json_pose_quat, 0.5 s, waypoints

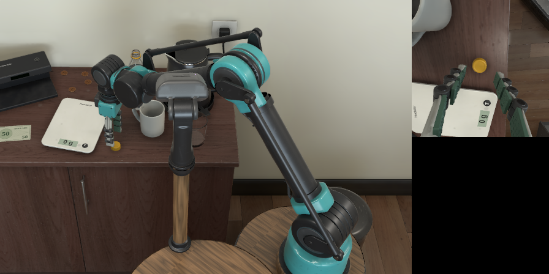R 148 673 64, 0 0 -100, -90 -45 0, 52. Camera -731 -391 1516, 54 43 -73, 66 -75 4
{"arm": {"position": [0.148, 0.673, 0.064], "rotation": [0.001, 0.850, -0.526, -0.002], "gripper": 0.052}}

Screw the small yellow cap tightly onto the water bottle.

{"arm": {"position": [0.150, 0.671, 0.021]}}
